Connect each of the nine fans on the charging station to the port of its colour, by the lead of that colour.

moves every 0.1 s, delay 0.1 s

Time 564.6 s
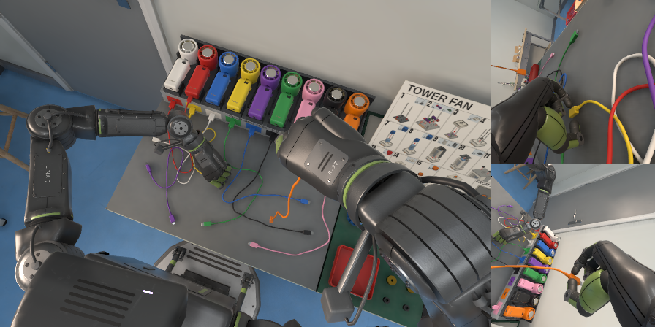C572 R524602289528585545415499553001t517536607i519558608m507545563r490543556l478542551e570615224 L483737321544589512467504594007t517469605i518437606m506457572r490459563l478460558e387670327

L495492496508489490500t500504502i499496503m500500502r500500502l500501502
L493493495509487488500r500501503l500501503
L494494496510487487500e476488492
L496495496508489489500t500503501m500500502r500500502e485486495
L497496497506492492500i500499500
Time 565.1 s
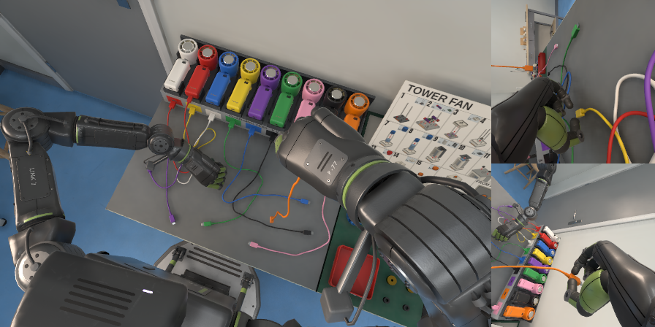C572 R523602289528585545415499553001t517536607i519558608m507545563r490543556l478542551e570615225 L481733320555576535448499585010t517471606i518435608m507457573r490460565l478461559e375665323

L499497498503496495500
Rt500510496
L500499499500500500500
hold
hold
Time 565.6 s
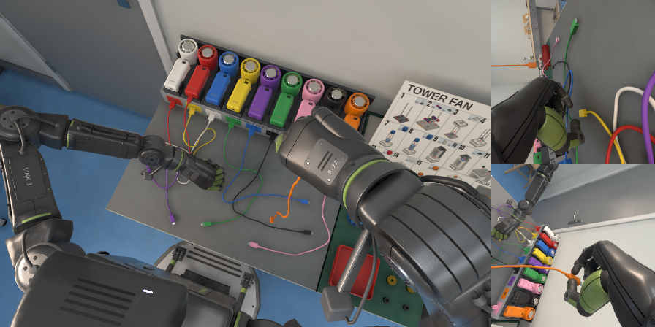C572 R524602289528585545415499553001t518535607i519558608m507545563r490543556l478542551e570615224 L481732320558571541443499582011t518472606i518435608m507457574r490460566l479461559e374663323

hold
L499500500500506500500
L498501500500514501500
L496502501500520501500
L497501501500524500500
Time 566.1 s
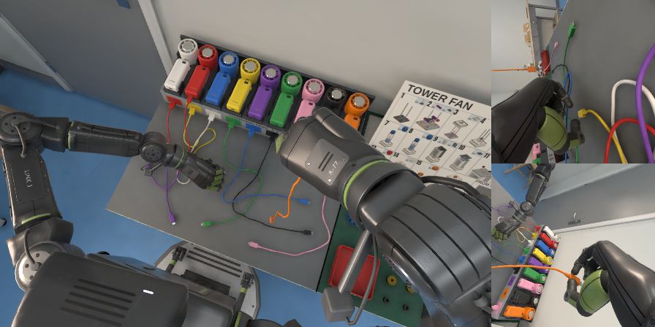C572 R524602289528585545415499553001t517535607i519558608m507545563r490543556l478542551e570615224 L481733319562572532455498589011t518472606i518435608m507457574r490460566l479461559e372673321

L498500500500521499500
L499500499500515499500
L500499499500508499500
L500499499
hold
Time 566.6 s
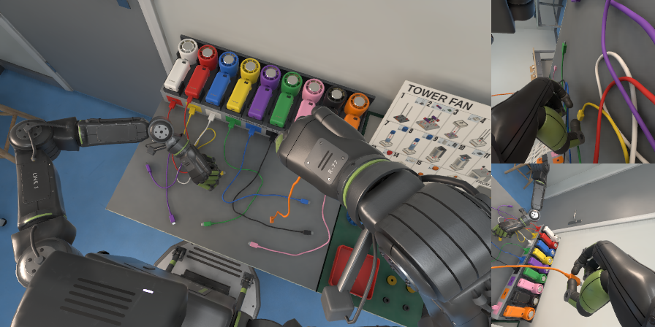C572 R524602289528585545415499553001t517535607i519558608m507545563r490543556l478542551e570615224 L480733319570570513482499598011t518472606i518435608m507457574r490460566l479461559e375679322

hold
hold
hold
L502506502501501501500e506499503
L504512504501502501500e510502504
L504512503
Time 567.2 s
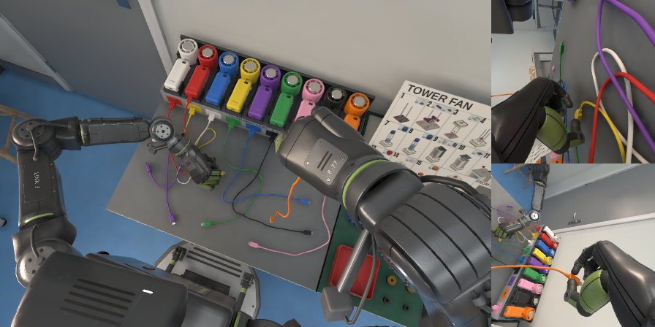C572 R524602289528585545415499553001t517535607i519558608m507545563r490543556l478542551e570615225 L481736320569571513484498599011t518472606i518435608m507457574r490460566l479461559e377679323

L502510500500501500500
L500506500
Lt500496501i500504502
hold
hold
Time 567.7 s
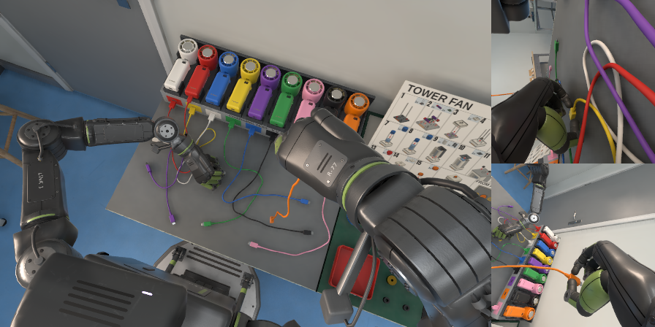C572 R523601288528585545415499553001t517535607i519558608m507545563r490543556l478542551e570615225 L482737320570571512485498599007t517469606i518436607m507457574r490460566l479461559e378680323

Lt501497500i500504501
hold
Lt501502500i500504501
hold
L499506502i501504501
Li500504501
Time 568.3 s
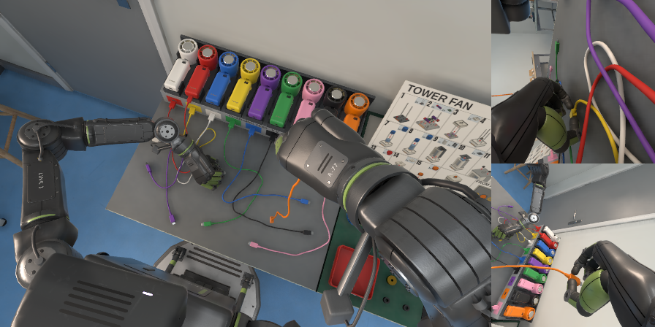C572 R524601288528585545415499553001t517535607i519558608m507545563r490543556l478542551e570615224 L482737320570571512485498599006t517469606i518438607m507457574r490460566l479461559e378680323

Lt501499500i500501500
L499506503t501495498i501504498m500500498r500500498l500500498
Lt501491497i501507497m500500497r500500497l501500497
L499501502t501491496i501508497m500500497r500500497
L498492501t501494498m500500497r500500497l501499497
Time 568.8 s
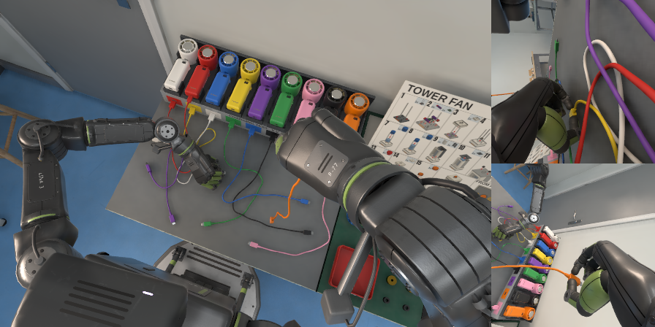C572 R524601288528585545415499553001t517535607i519558608m507545563r490543556l478542551e570615225 L482738320570571512485498599002t517465605i518440605m507457572r490460564l479461558e378680323

L499483500m500500497r500500497
L500479499t501496498i501505498m500500497r500500497l500500498
L500484499t500499499i500503499m500500497r500500497l500500498
L499492499m500500497l500500498
L499497499t500497499i501503499m500500497r500499498l500499498
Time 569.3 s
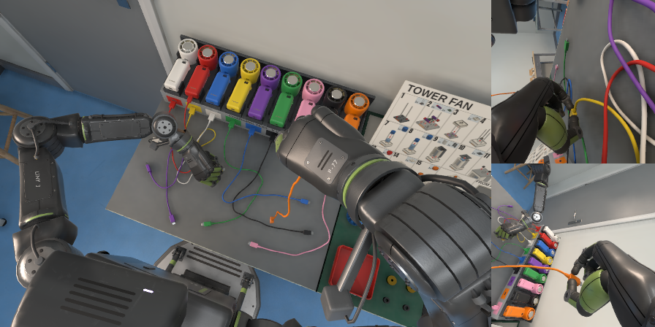C572 R524601289528585545415499553001t517535607i519558608m507545563r490543556l478542551e570615225 L482730320569571512484498599002t518466605i518441606m507457567r490460559l479460554e377677323

hold
Lm500499498l500499499
L500496500500496500500i500504499r499499499l500499499
L501491502500490499500e492490498
L502485506500484499500
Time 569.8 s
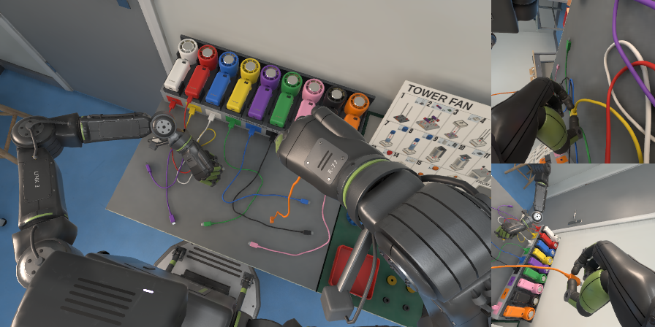C572 R524602289528585545415499553001t517535607i519558608m507545563r490543556l478542551e570615224 L482729321569571515480498598002t518466606i518441607m507456564r490459558l478459552e375675323

L502480509499477500500
L503479512499474500500
Re499500500 L505480518499473499500e498464500
L505484520499475499500e507460502
L504489517499481499500e509462501
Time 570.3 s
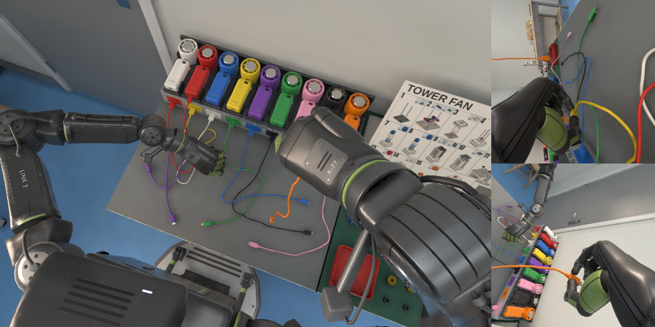C572 R523602289528585545415499553001t517535607i519558608m507545563r490543556l478542551e570614224 L484720330556571543440500580002t518466606i518441607m507456564r490458557l478458552e373659322

L504492515499485499500t500496499i501504498r500499499e517460501
L505494511498488499500e530447499
L505492514498487499500t500495498i501505497m500499499r500499499e543435494
L503493522500484500500t500494497i501506497e544444490
L504492527501481499500t500493497i501507497e533466492
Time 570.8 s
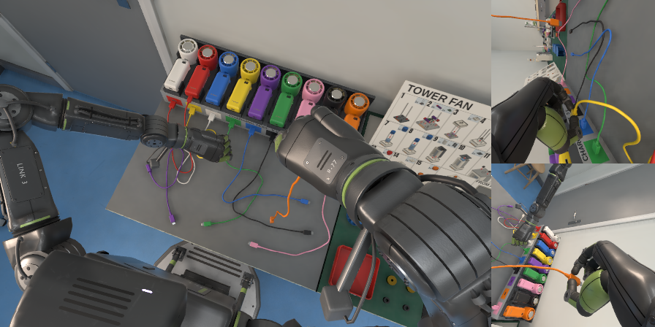C572 R524602289528585545415499553001t517535607i519558608m507545563r490543556l478542551e570615224 L486716339543572555420503560002t517466606i518441607m507455563r490458556l478458551e390631321

Rt501511494i502488491 L504493524500482499500t500494497i501506497r500499499e523482495
L502495520499485500500t501493497i501507496e516490497
L501496514499489500500t501494497i501506496e511495498
L501497506t501497499i501504498e506497499
Le502499500
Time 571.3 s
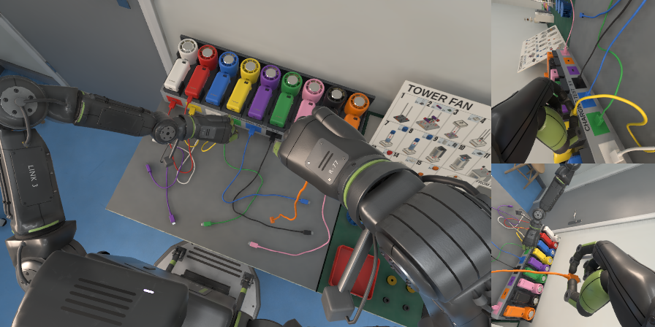C572 R524602289528585545415499553001t517535607i524557607m507545563r490543556l478542551e570615224 L487714351527572564407503536002t517466606i518441607m507455563r490457556l478458551e398626319

hold
L499500499500499500500r500500501
hold
Rt503511495
hold
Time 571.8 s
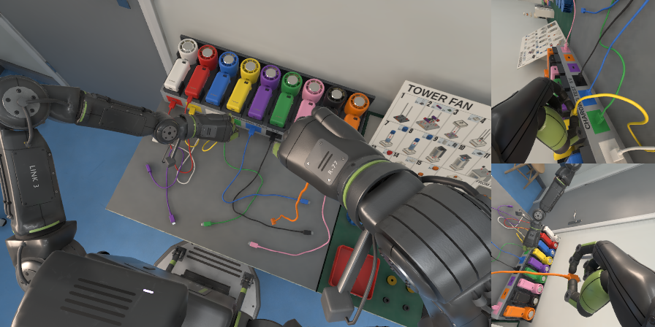C572 R524602289528585545415499553000t517535607i524557607m507545563r490543556l478542551e570615224 L487714351527572564406503535002t518466606i519442607m507455563r490457557l478458551e399626319

hold
L502498507
L505498514501499499500
Rt504511495i497488492 L505499516
L504499513
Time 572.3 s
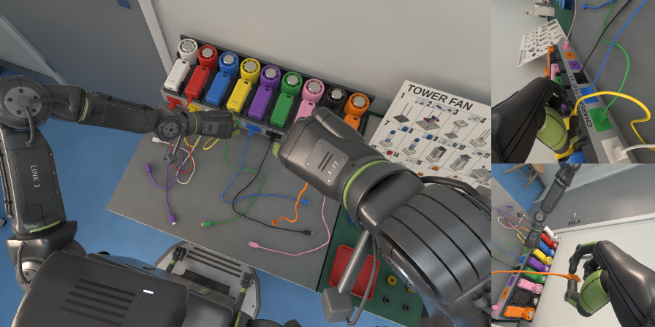C572 R524602289528585545415499553001t517535607i524557607m507545563r490543556l478542551e570615224 L489713355527571565406503535002t518466606i519442607m507455563r490457557l478458551e400628320

L502498508
Ri502489493
hold
hold
hold
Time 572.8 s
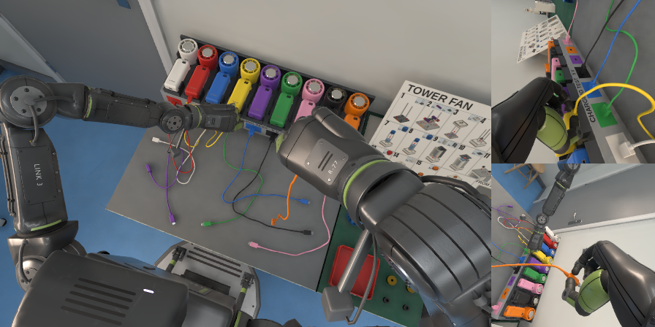C572 R524602289528585545415499553001t521535607i518558608m507545563r490543556l478542551e570615224 L490713358527571565406504534002t518466606i519442607m507455563r490457557l478458551e400629321

hold
hold
hold
hold
L500499500500500501500
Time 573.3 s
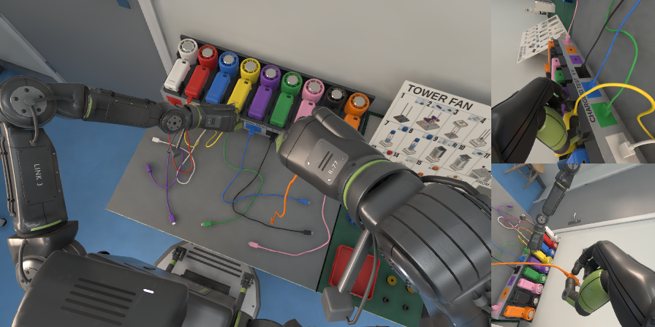C572 R524602289528585545415499553001t521535607i518558608m507545563r490543556l478542551e570615224 L490713358527571565406504534002t518466606i519442607m507455563r490457557l478458551e400629321

Rt499511494 L500500502t500496498i501505497r500500499e509494498
L500499502501500501500e508495498
L500499501
L500499501
hold
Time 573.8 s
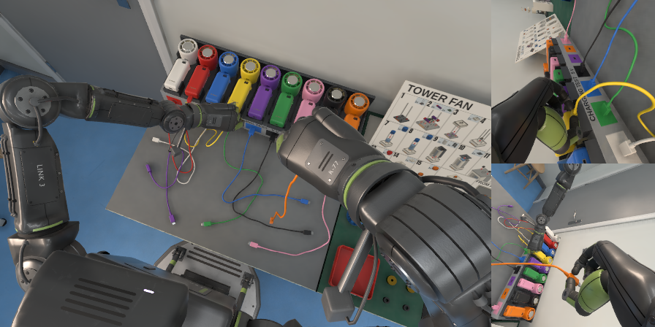C572 R524602289528585545415499553001t521535607i518558608m507545563r490543556l478542551e570615224 L490714359525571566406502534002t518466606i519442607m507455563r490457556l478458551e402627320

hold
L500500500
L500500500500500501500
L500499500500500502500e503499499
L500499501499500499500
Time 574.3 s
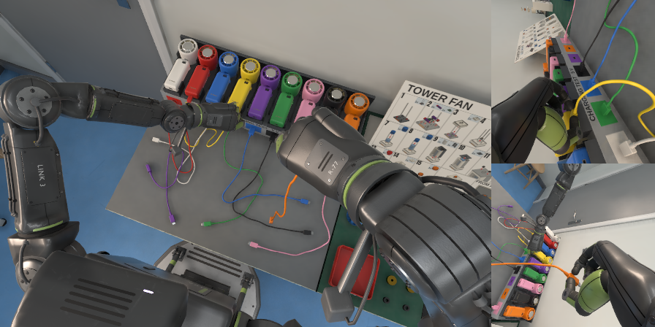C572 R524602289528585545415499553001t521535607i518558608m507545563r490543556l478542551e570615224 L490714359525571566406501534003t518466606i519442607m507455563r490457556l478458551e403627320

L499499501499500496500
Rt498511494i503488492 L498499501500500499500t500495498
L499499501502500504500t500493498i501506497
L500499501501500503500t500495498
L500499501500500499500t500494498
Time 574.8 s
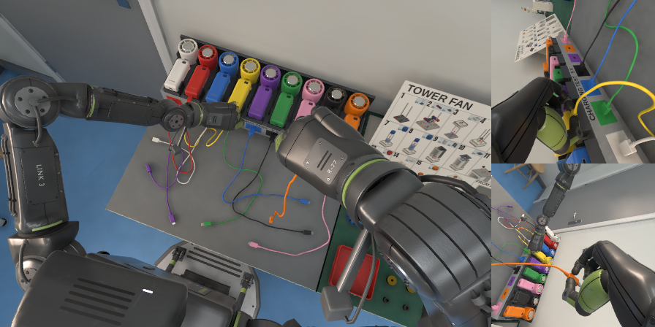C572 R524601289528585545415499553001t520535607i518558608m507545563r490543556l478542551e570615224 L490714359524571566406500535002t518466606i519442607m507455563r490457556l478458551e403627320

Lt500492497i501507496
Li501508496
L499499501500499499500t501490496i501509495
Lt501489495i502510495
hold
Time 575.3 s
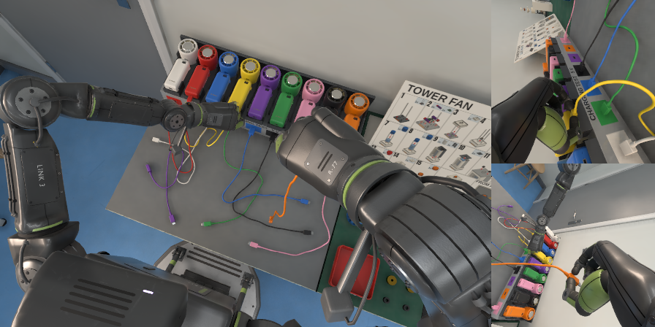C572 R524602289528585545415499553001t520535607i518558608m507545563r490543556l478542551e570615224 L490714359525571566406502534002t517466606i518442607m507455563r490457556l478458551e402628320

hold
hold
Lt501488494i500511493
Rt497511494 L500499501t502487493i501512492
L499499501501500503500t501486493
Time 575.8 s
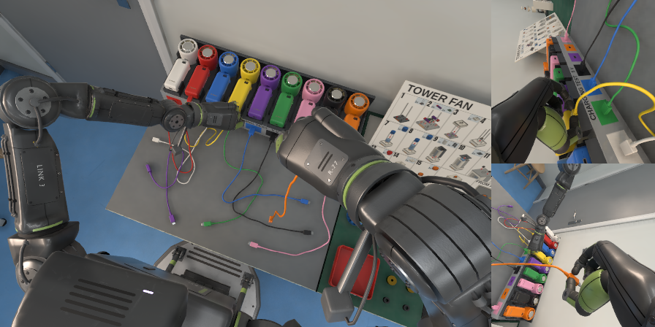C572 R524602289528585545415499553001t520535607i518558608m507545563r490543556l478542551e570615224 L490714360525571566406502534002t518466606i518442607m507455563r490457556l478458551e402628320

L499499501501500504500i503513493e507495498
L499500500500500501500
L500501500499500496500
L500500500498500494500
L499499501498500494500
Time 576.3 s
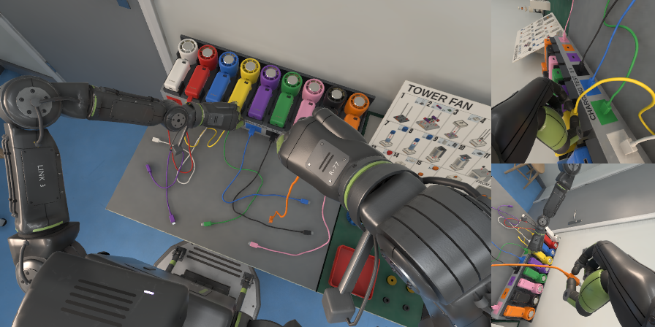C572 R524602288528585545415499553001t519536607i518558608m507545563r490543556l478542551e570615224 L491714360525571566406501534002t518466607i518442607m507455563r490457556l478458551e402629321

L499499501500500499500
L499499501501500503500
L500499501501500503500
hold
hold
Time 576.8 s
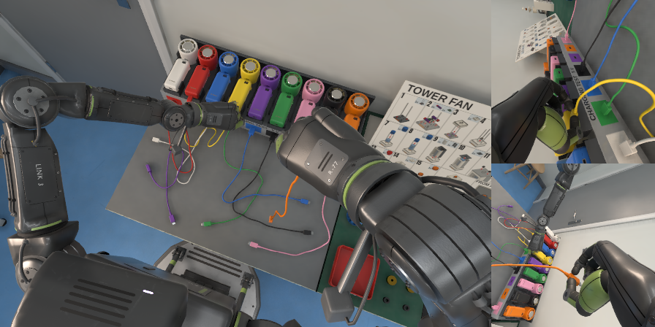C572 R524602288528585545415499553001t519536607i518558608m507545563r490543556l478542551e570615224 L490714360525571565406502534002t518466607i519442607m507455563r490457556l478458551e401629321

L499499501
hold
Rt498510495i503487490
Lt501484491i503514491
Lt502476484i505521484m500500501e503497499
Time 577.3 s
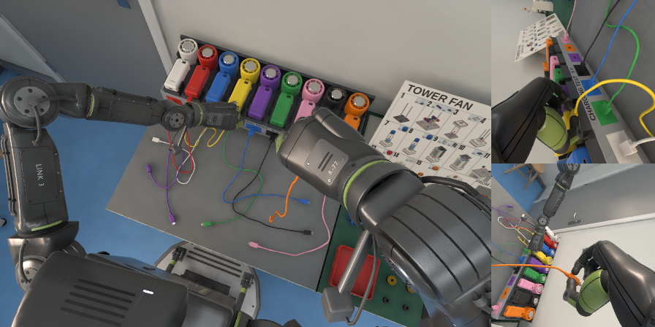C572 R524602289528585545415499553001t519536607i518558608m507545563r490543556l478542551e570615224 L490714360525571565406502534002t518466607i519442607m507455563r490457556l478458551e401629321

Lt503471478i506525479
Lt504471478m500501500
L499499502t504470477i507526478m500500499
L500500503i506526478
L500500505500501500500t503471477
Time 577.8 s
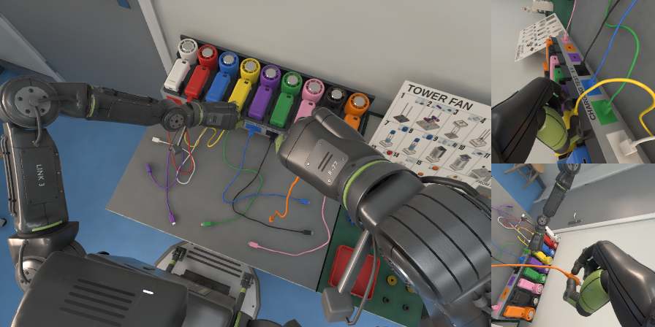C572 R524602288528585545415499553001t519535607i519558608m507545563r490543556l478542551e570615224 L490714360525571565406502534002t518465607i519441607m507455563r490457556l478458551e402629321

L500500507
L500500508
L500500508
L501500509
L501500509
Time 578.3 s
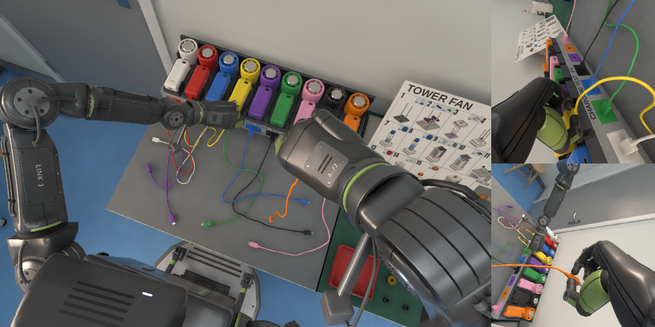C572 R524601288528585545415499553001t519535607i519558608m507545563r490543556l478542551e570615224 L490714360526572565407502536002t519464606i519441607m507455563r490457556l478458551e401630321

L501500510501500499500
hold
Lt504472478i506527481
hold
hold
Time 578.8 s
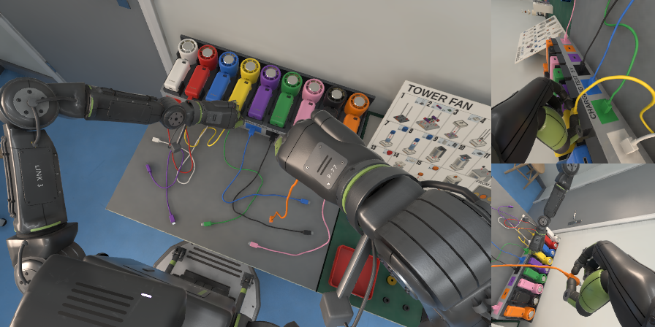C572 R523601288528585545415499553001t519535607i519558608m507545563r490543556l478542551e570615224 L491713361527571565407502536001t520464606i519440607m507455563r490457556l478458551e400631322

Li507528478
L499500504500500500500
Rt497510495 L499499502t500474480i507528478
L499499499t499478484i506525482l500500499
L498498496t499482488i505522486
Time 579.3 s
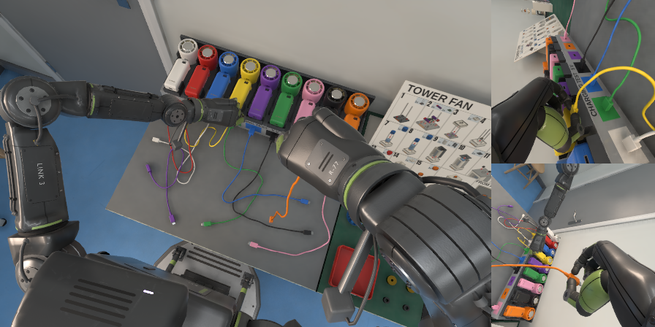C572 R524602289528585545415499553001t518535607i519558608m507545563r490543556l478542551e570615224 L491714362526571565407502536001t521463606i518440608m507455563r490457556l478458551e401631322

L498498496t498485490i504519488
L498498497t499489494i503514492m500500499r500499499
L498498497t500495497i501505497r500500499
Lt501500499i499499500m500500501r500500501
Lt501502500i499496500m500500501r500500501
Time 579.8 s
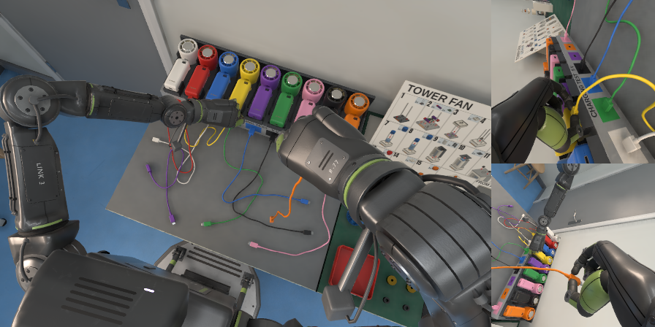C572 R524602289528585545415499553001t516535607i519558608m507545563r490543556l478542551e570615224 L491713361526571565407502536001t519464606i519440608m507455562r490457555l478458550e400630321

Lt501505501i499495500
Lt499507500i499495499m500501504r500501502l500501501
Lt498505500i499498499m500502507r500503504l501502505
Lm500502508r500501503l501501504
Li500501500m500500506r500501506l501501506
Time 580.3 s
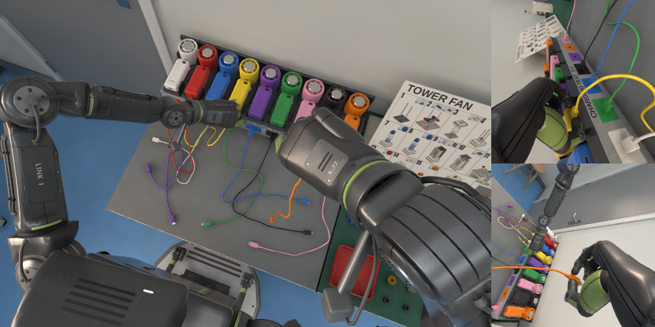C572 R524602289528585545415499553001t516535607i519558608m507545563r490543556l478542551e570615224 L490713361527571565407502536010t519471607i517435608m507457568r490459559l478460553e400630321

Lt499500500m500500504r500501505
L499499499r500501505l500501504
hold
Lm500500501
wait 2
L499500496502500500500
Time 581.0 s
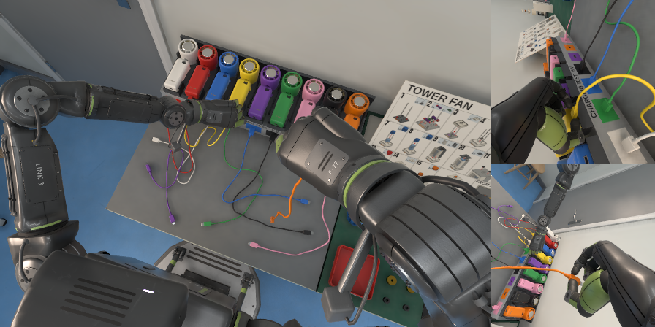C572 R524602289528585545415499553001t516535607i519558608m507545563r490543556l478542551e570615224 L490713361527571565407502536010t518471607i517435608m507457574r490460566l478461559e400630321

Rt501510495 L498500493504499500500
L497500491505499499500e503496498
L497501491505499500500e498501500
L497501493504499500500
L497501494504500500500
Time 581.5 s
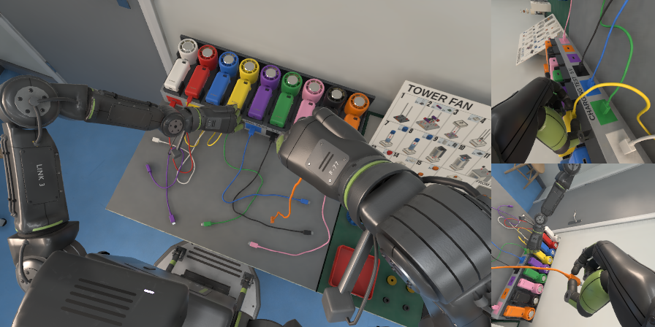C572 R524602289528585545415499553001t517535607i519558608m507545563r490543556l478542551e570615224 L490714358526566571406499535010t518471607i517435608m507457574r490460566l478461559e402628320

L498500495503500500500
L499499498e499502501
L499499499
Lt500498500i500501500
Lt500496499i501503499
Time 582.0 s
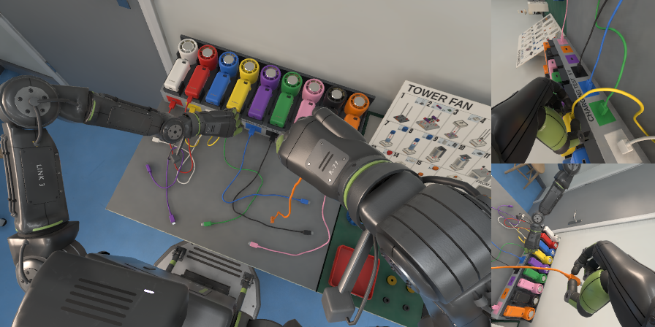C572 R524602289528585545415499553001t517535607i519558608m507545563r490543556l478542551e570615224 L489714357525564573406498534010t518471607i517435608m507457574r490460566l478461559e401628321

Lt500497500i500503500
Lt500497498i500504498m500500499r500500499
Lt500500501i500501500m499500500r500500501
Lt500498499i500503499m500500499r500500499
Lt500498501i500503501m500499501r500500501
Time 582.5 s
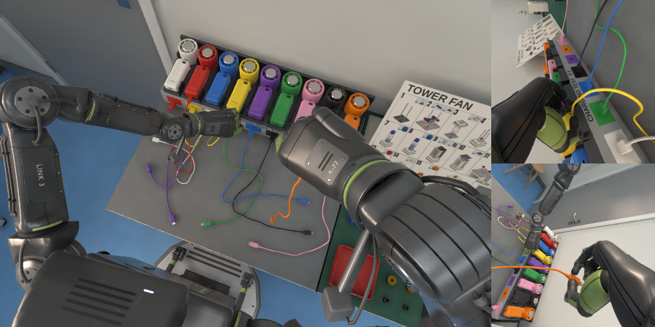C572 R524602289528585545415499553001t517535607i519558608m507545563r490543556l478542551e570615224 L489714357525564573406498534004t518467606i518439607m506457573r490460566l478461559e401628321

Lt500497500i500504501
Lt500497501i501504501
Lt500497500i501505500
Li501505500
Lt500498500i500505500
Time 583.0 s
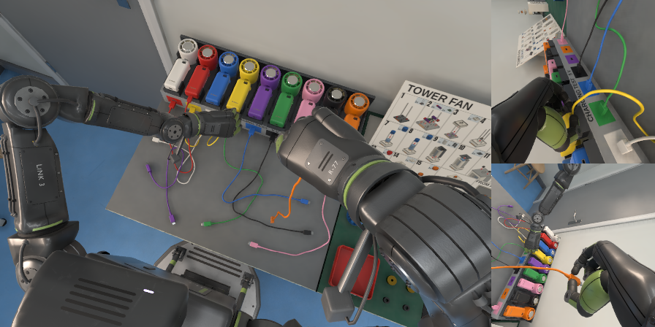C572 R524602289528585545415499553001t517535607i519558608m507545563r490543556l478542551e570615224 L489714357525564573406498534000t518463607i519445608m506456574r490460566l478461559e401628321

Lt500501500i500501500
Lt500497498i500505497m500500499r500500499
Lt501492496i502509495m500500497r500500497l501499498
Lt501489494i502511493
L499499500t501489494i502511493m500500497r500500497l501499497
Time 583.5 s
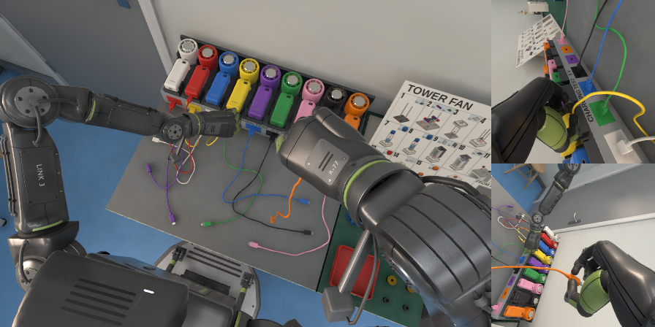C572 R524602289528585545415499553001t517535607i519558608m507545563r490543556l478542551e570615224 L489714357525564573406498534000t518463606i521448608m507456572r490460564l479461558e401628321

Lm500500497r500500497
Lt500493496i500508495m500500497l500500498
Lt500495498i501506497m500500497r500500497l500500498
Lm500500497l500500498
Lm500500497r500500497l500499498
Lm500500497l500499498
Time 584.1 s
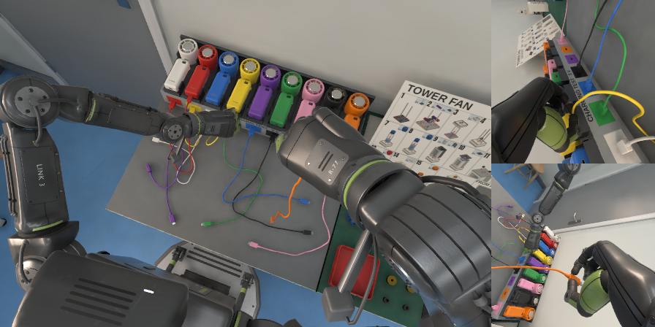C572 R524602289528585545415499553001t517535607i519558608m507545563r490543556l478542551e570615224 L489714357525564573406498534000t518463607i519448608m507456567r491460560l479460554e401628321

Rt502511496 Lt500494497i501507496m500500497r499499498l500499498
L501498500
L501498501m500499498r500499499l500499499
L501498502t501493497r500499499
L500498505t501493496
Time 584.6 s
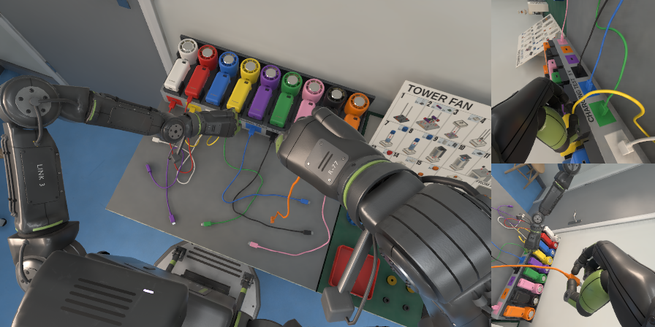C572 R524602289528585545415499553001t518535607i519558608m507545563r490543556l478542551e570615224 L489714357525564573406498534000t518463607i519448608m507455563r490459557l478458551e402628321

L501498507t501491495i502509494r500499499
L501498508t501490495i502510494r500499499
L501498509t501489494i502511493
L501498509t501487494i502512493
L502497510t501486493i502513492
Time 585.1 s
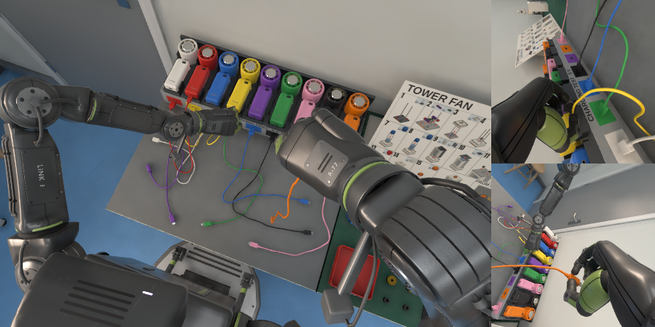C572 R524601288528585545415499553001t518535607i519558608m507545563r490543556l478542551e570615224 L490715358525564572406498535000t518462605i520448607m507455562r490458556l478458551e402629321

L502497510
L502497510
Lt501487494
hold
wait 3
L500497505
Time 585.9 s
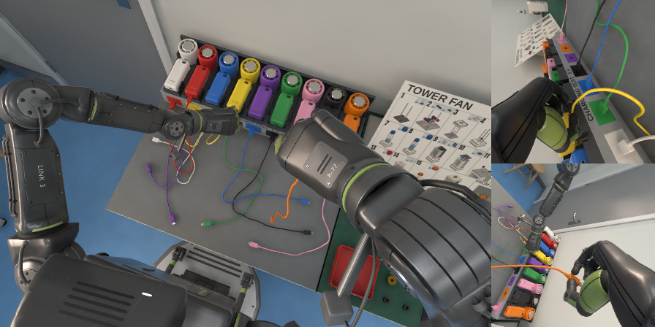C572 R523601288528585545415499553001t518535607i519557608m507545563r490543556l478542551e570615224 L490715358526565572406498535000t518462605i520448607m507455562r490458556l478458551e402630321

L499498501
L499499499
L499499499i502512493
Lt500492496i501507495m500501503r500500502l501501501
Lt500501500i500496499m500502507r500501503l500501502
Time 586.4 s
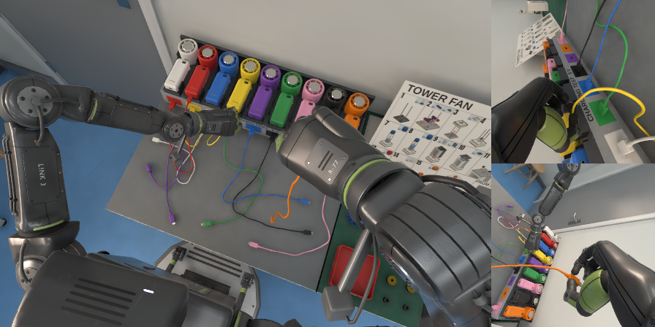C572 R524602289528585545415499553001t518535607i519557608m507545563r490543556l478542551e570615224 L490715358525564573406498534000t518462605i519448608m507455563r490458556l478458551e402629321

Lt500508501i499488500r500502508l501502507
Lt499510502i498487501r500501505
Lm499500506
Lt499503500i499497500r500500502l500500502
hold
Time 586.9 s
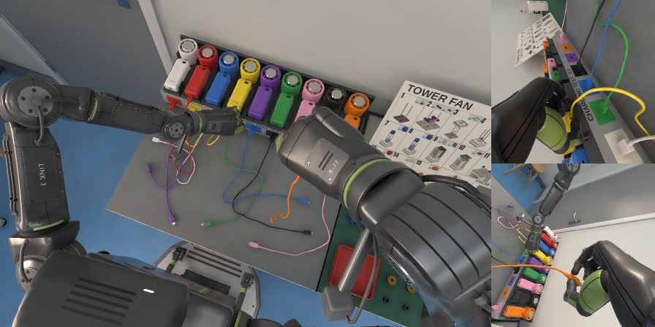C572 R524602289528585545415499553001t518535607i519557608m507545563r490543556l478542551e570615224 L490715358525564573406498534011t517472607i517434608m506457573r490459563l479460558e402629321

Lr500500502l500501501
Lr500500502
L500499499499500500500t501500500
Rt500511494i502488492 L500498502496500501500
L501497505493500502500
L501497506492500503500e506495498
